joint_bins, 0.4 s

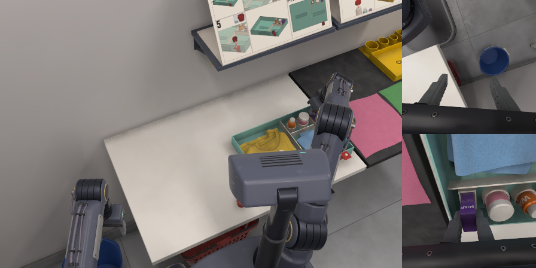R joints 18 29 -33 74 19 53 -55, 490 -558 60, 34 -1 -94, 1 100 0, 21. L joints -72 -29 -51 112 -40 96 0, 293 318 172, 0 0 -100, 43 90 0, 70. Torso joints 406. Base. Camera -293 269 1274, 57 -24 -79, -42 -91 -2

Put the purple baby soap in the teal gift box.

130 130 129 130 130 124 126 0 128 128 128 128 128 128 128 162 128 128 128 128
